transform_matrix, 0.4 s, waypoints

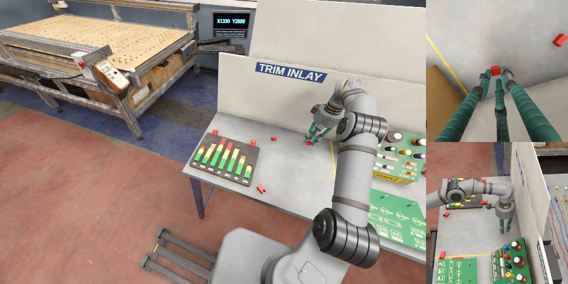R 694 -86 43, 0 1 -100, -36 93 1, 27. Base. Camera 12 196 673, 60 23 -77, 35 -94 0
matrix: -0.934 -0.356 0.003 0.694 -0.356 0.934 0.009 -0.086 -0.005 0.007 -1.000 0.043; gripper: 0.027
base: 0.000 0.000 0.000

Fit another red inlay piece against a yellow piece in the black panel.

matrix: -0.913 -0.407 0.000 0.633 -0.407 0.913 0.011 0.048 -0.004 0.010 -1.000 0.058; gripper: 0.024
